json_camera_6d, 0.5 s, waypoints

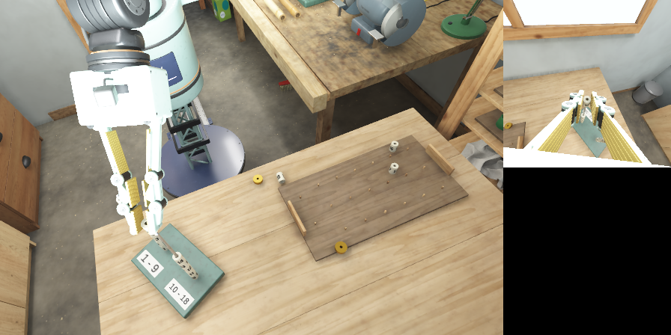R -181 85 528, 8 97 22, -99 6 10, 18. Camera 805, -12 -57 -81
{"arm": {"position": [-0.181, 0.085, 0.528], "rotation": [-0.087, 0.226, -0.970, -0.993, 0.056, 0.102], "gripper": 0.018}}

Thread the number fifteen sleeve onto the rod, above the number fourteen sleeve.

{"arm": {"position": [-0.179, 0.091, 0.538], "rotation": [-0.088, 0.226, -0.970, -0.993, 0.056, 0.103], "gripper": 0.000}}
